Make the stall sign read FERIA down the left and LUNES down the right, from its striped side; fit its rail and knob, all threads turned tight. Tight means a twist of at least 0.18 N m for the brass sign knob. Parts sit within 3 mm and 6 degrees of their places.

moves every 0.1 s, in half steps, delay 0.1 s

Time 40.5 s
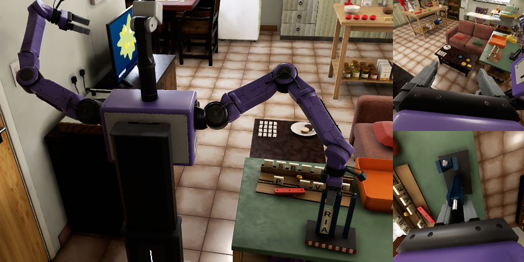C531 R618741516500600500469500405024e583648582 L380626693586543525522513403094e333655614

R501400502
R505402510499500498503e476468524
R526428539498500493500e473474540
R546462570496500486500e470482556
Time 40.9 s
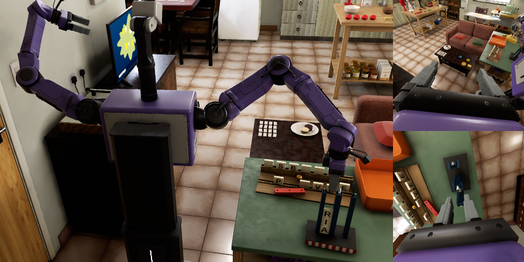C531 R620722519502600499469500405027e578641588 L380626693587543525522513403094e333655614

R560506591495500482500
R563538594494500479500
R560560591494500479500
R557568586494500479500
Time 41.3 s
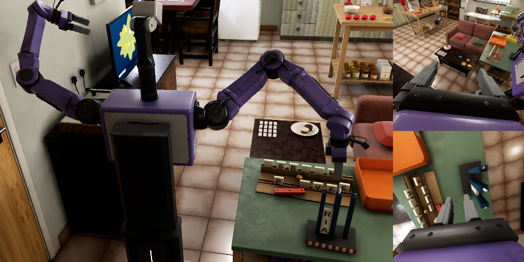C531 R631726536515599495469500405027e573641598 L380626693586543525522513403094e334655614

R556570584494502479500e494528546
R556570584492502479500
R556572584492500479500
R557572586494500477500
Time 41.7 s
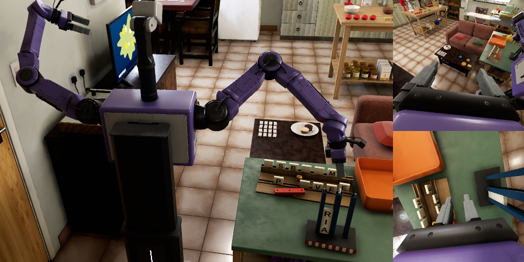C531 R641740551527596490468499405027e572646606 L380626693586543525522513403094e333655614

R558570585494500477500
R558570585494500479500e500548534
R558570585494500479500e502556534
R556572584494500479500e503562532
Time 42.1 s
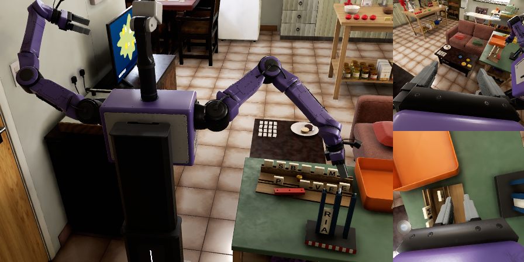C531 R651753567539591487468500405027e573655612 L380626693586543525522513403094e333655614

R552576576494500479500
R543578565493500481500
R532568545496500486500
R519552527498500491500
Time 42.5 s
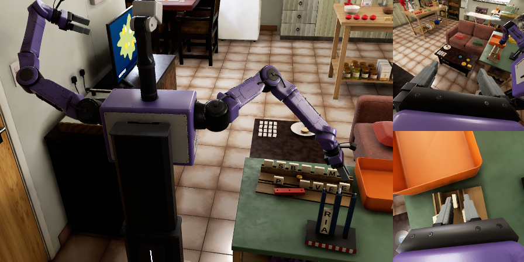C531 R659767579549585483468499405027e574666616 L380626693586543525522513403094e333655614

R512530510
hold
R502502501501500498500
R500498500
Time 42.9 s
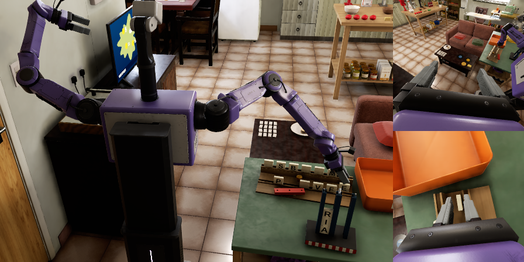C531 R661771581551584483468500405027e575669615 L380626693586543525522513403094e333655614

hold
hold
R500514500e501516502
R500528500
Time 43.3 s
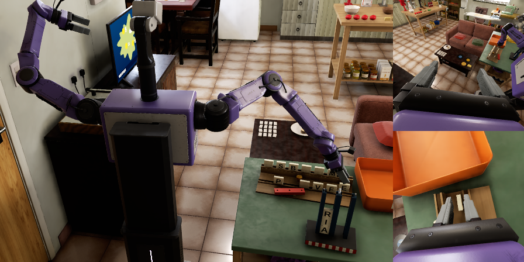C531 R661771581551584483468500405027e575669615 L380626693587543525522513403094e333655614

R500538500
R502534499
R502522501
R500510500
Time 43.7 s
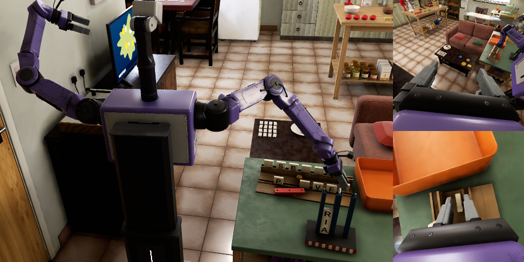C531 R661778581551584483468500405027e576674614 L380626693586543525522513403094e333655614

hold
hold
hold
R500500500500500500473
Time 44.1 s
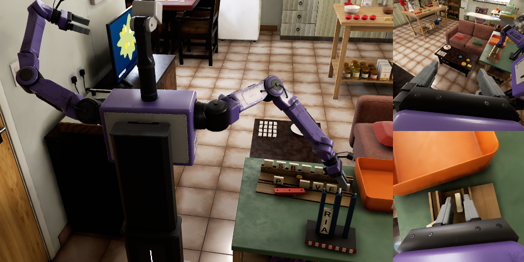C531 R661778581551584483468500405027e576674614 L380626693587543525522513403094e333655614

hold
hold
hold
R500496500
R501480498
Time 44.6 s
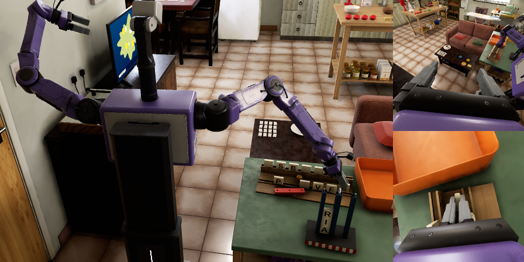C531 R661778581551584483468500405010e576674614 L380626693587543525522513403094e333655614

R501460498
R499432498e480460517
R495412494
R484404476
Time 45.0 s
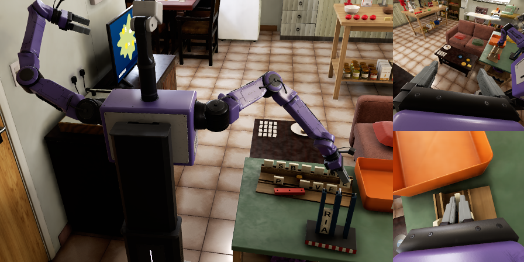C531 R660767580551584483468500405010e574667616 L380626693586543525522513403094e333655614

R472408456
R458416433e480428492
R451424420
R446428417
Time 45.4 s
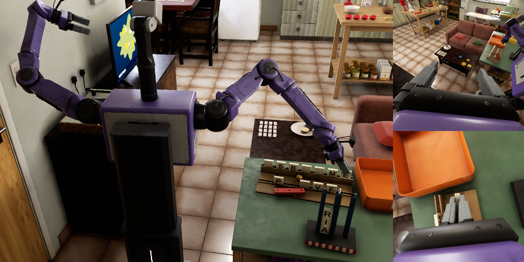C531 R654751570551584483468501405010e570653615 L380626693587543525522513403094e333655614

R446430417
R446428417e481454488
R446430415e483460487
R445430414e483462487
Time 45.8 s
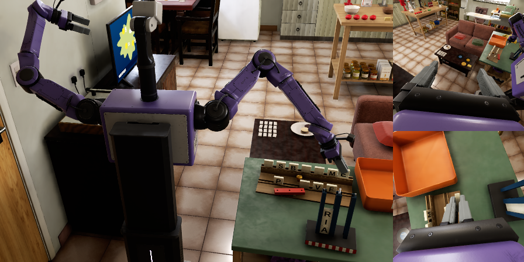C531 R644738555551584483468501405010e566644612 L380626693587543525522513403094e333655614

R446430415499498502500e487462481
R446428417e487466479
R446428417e491468476
R444430416e493470475
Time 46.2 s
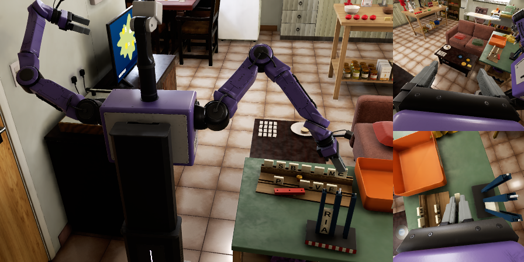C531 R634724539551584484469500405010e564637608 L380626693587543525522513403094e334655614

R445434414e499472470
R445454412e508478461
R445476412e518486453
R456498426498500499500e522494456
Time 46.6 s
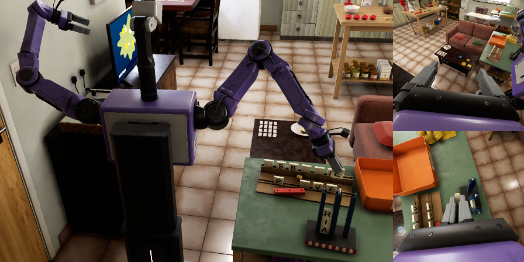C531 R624715523551584484469500405010e565632601 L380626693587543525522513403094e333655614

R468510446e521500465
R483512472e513502479
R493506489500500500500e507502492
hold
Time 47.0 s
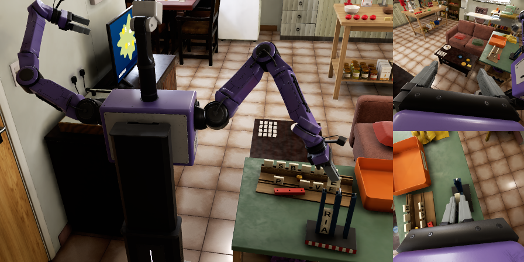C531 R620716516551584483469500405010e568632596 L380626693586543525522513403094e333655614

hold
hold
R500508500500500500505
R500520500
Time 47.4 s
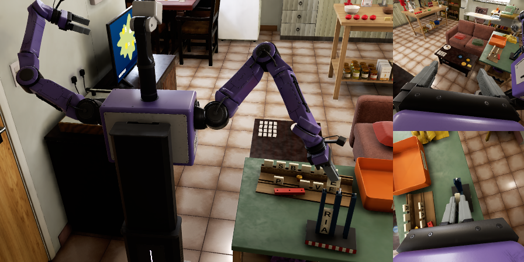C531 R619717516551584484469500405010e568633596 L380626693587543525522513403094e333655614

R499532502
R500540500
R500548500
R500554500
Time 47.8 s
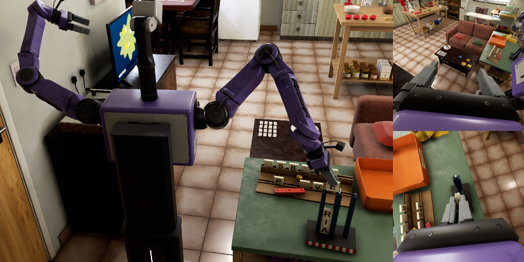C531 R619722516551584484469500405010e569633595 L380626693587543525522513403094e333655614

R500550500e521518486
R500542500e518518489
R500524500
hold
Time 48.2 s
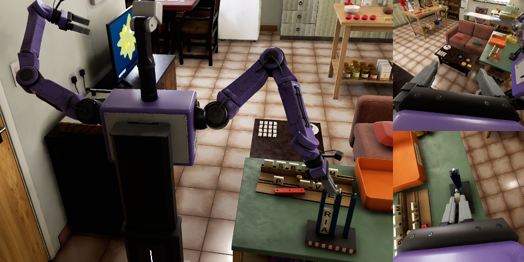C531 R619731516551584484469500405010e573636592 L380626693587543525522513403094e333655614

hold
hold
R500500500500500500514
hold
hold
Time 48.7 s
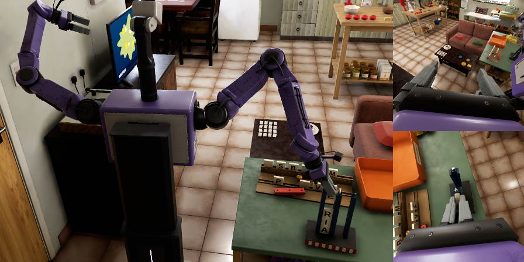C531 R619732516551584484469500405024e574637591 L380626693587543525522513403094e334655614

hold
R500490500
R500470500
R502446507500500500503
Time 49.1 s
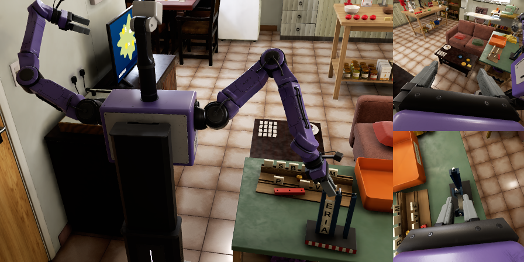C531 R619731516551584484469500405024e573636592 L380626693586543525522513403094e334655614

R507426519e463476539
R520434546501500498500e457482554
R533468577499500498500e458492562
R543514599499500496500e465504560
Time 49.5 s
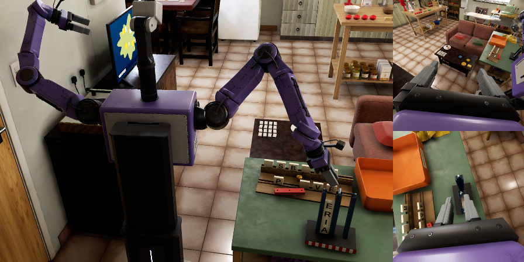C531 R621719521552584483469500405027e565633600 L380626693587543525522513403094e333655614

R546550602e480516551
R544570595499500496500e494526540
R542578590497498495500e502532534
R538582589e507536533
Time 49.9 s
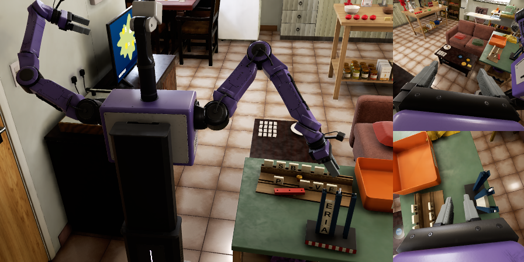C531 R630728539554582482469500405027e563637609 L380626693586543525522513403094e333655614

R538582589499500496500e508544534
R537582591499500496500e507552538
R537582591499500496500e507560540
R538582589499498496500
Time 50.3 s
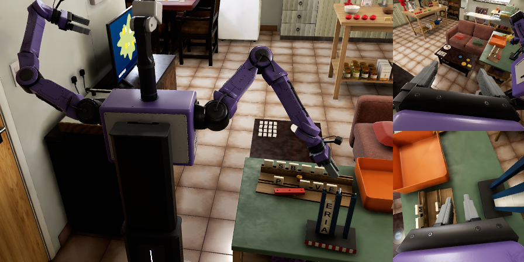C531 R636741554556581482469500405027e564643614 L380626693586543525522513403094e333655614

R538580589499498496500
R537584584499500496500
R533588577499500496500
R526584558
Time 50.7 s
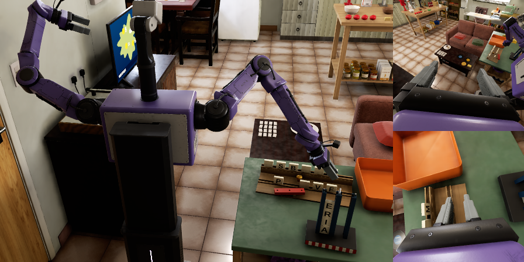C531 R644759572559579481470500405027e565659622 L380626693586543525522513403094e333655614

R516568538
R509544519501500498500
R504520507
hold
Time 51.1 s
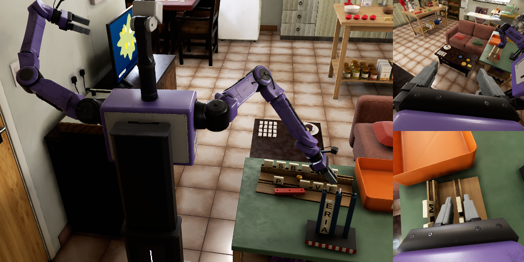C531 R646771579560578481469500405027e565669625 L380626693586543525522513403094e333655614

hold
hold
R500500500
R500508500
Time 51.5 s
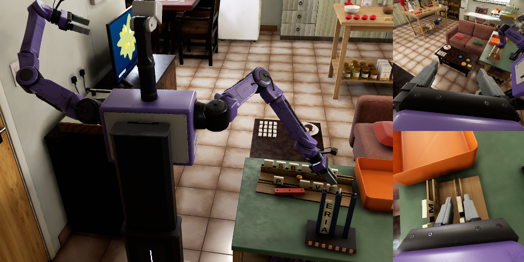C531 R646771579560578481470500405027e565669625 L380626693587543525522513403094e333655614

R500520500e498528506
R500532500500498500500e492542512
R500536500e490550514
R499530502
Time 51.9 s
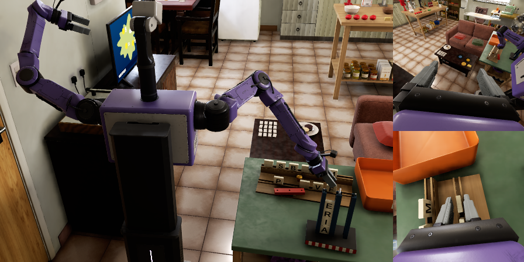C531 R646775579560578481470500405027e565673626 L380626693587543525522513403094e333655614

hold
hold
R500500500
R500500500500500500473
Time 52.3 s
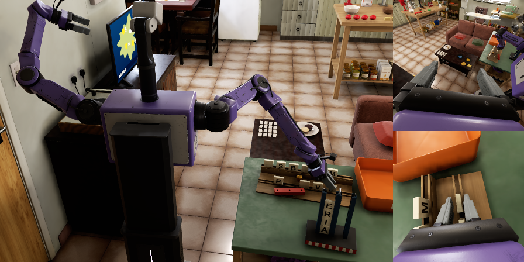C531 R647778579560578481470500404027e564678627 L380626693586543525522513403094e334655614

hold
hold
hold
R501498498
R501480498
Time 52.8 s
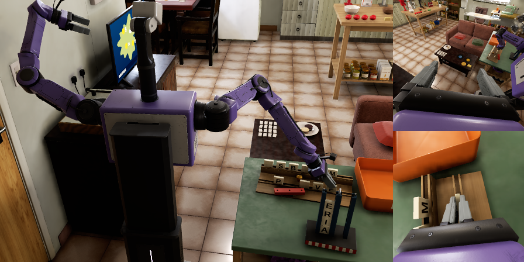C531 R647778579560578481470500404010e564678627 L380626693587543525522513403094e334655614

R501456498
R499428498
R494408492
R486400471
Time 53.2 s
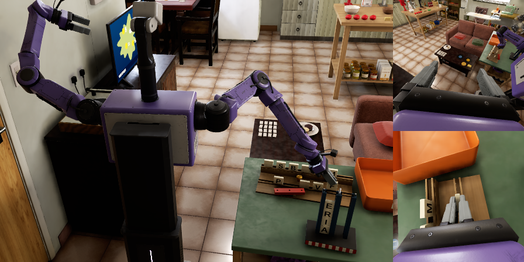C531 R647771579560578482471500404010e564671626 L380626693586543525522513403094e334655614

R476402447
R469410424e491434483
R465416414
R463420409
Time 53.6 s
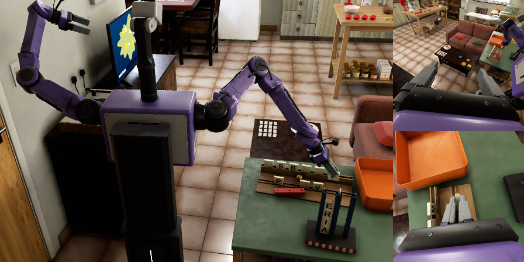C531 R643753571560578482471500404010e562655623 L380626693587543525522513403094e334655614

R461420409
R461420409500502500500e499452470
R461420407e499456468
R461420407e499460468
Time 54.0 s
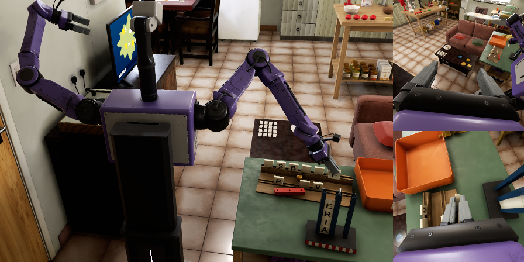C531 R635736552560578482470500405010e561643617 L380626693587543525522513403094e333655614

R461420409e500462465
R461420409e502466465
R461422407e507470462
R460440404e520478454
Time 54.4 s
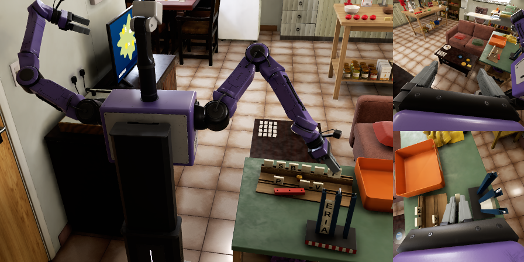C531 R628721535560578482470500405010e562637610 L380626693587543525522513403094e334655614

R459464402e531486445
R465492416e535496448
R477508439
R489510467
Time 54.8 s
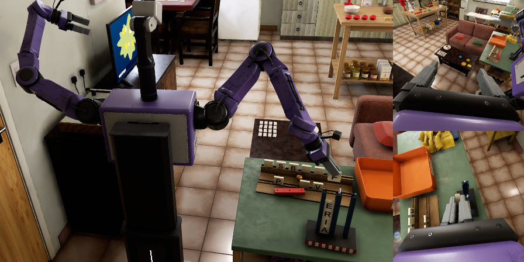C531 R621715520560578482470501405010e566635602 L380626693587543525522513403094e333655614

hold
hold
hold
hold
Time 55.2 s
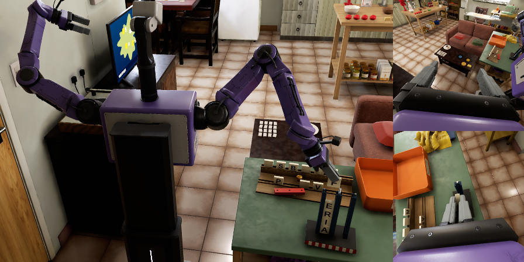C531 R620716516560578481470500405010e569635599 L380626693586543525522513403094e334655614

R500508500500502500505
R498518499
R498532499
R500540500
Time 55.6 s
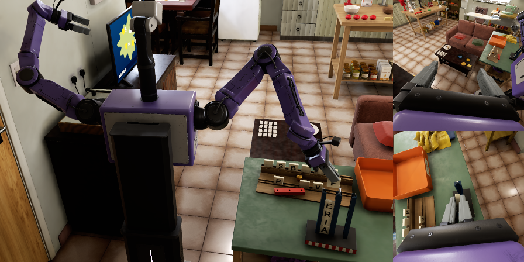C531 R620717516560578481469500405010e569636599 L380626693587543525522513403094e334655614

R500548500
R500552500e523520486
R500550500
R500542500
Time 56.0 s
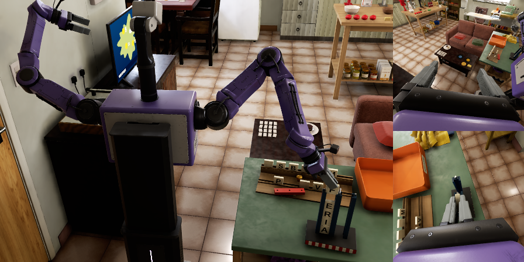C531 R620727516560578481469500405010e574639595 L380626693587543525522513403094e333655614

R500526500
hold
R500502500
hold
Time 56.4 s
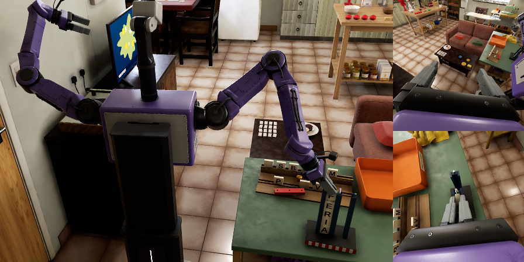C531 R620731516560578481469500405010e575640594 L380626693587543525522513403094e333655614

hold
R500500500500500500514
hold
hold
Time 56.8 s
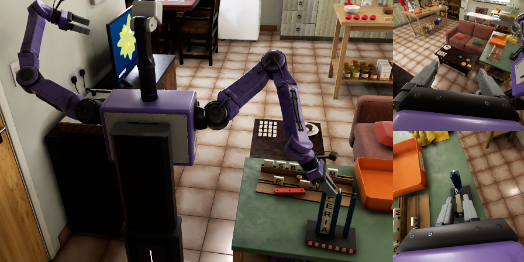C531 R620731516560578481469500405024e575640594 L380626693586543525522513403094e333655614

hold
R500496500
R500480500
R499458502500498500503
R497436518501488504500
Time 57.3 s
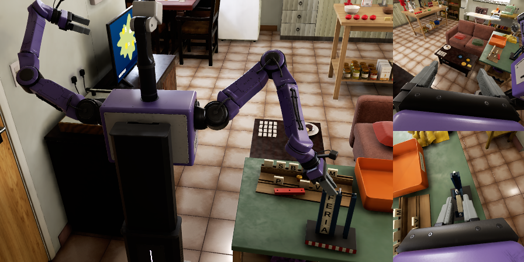C531 R620728516560578481469500405026e573639595 L380626693586543525522513403094e333655614

R494428540500472506500e462470530
R487448578498442512500e462474530
R479482611495416515500e467480527
R476518628487400517500e473490527
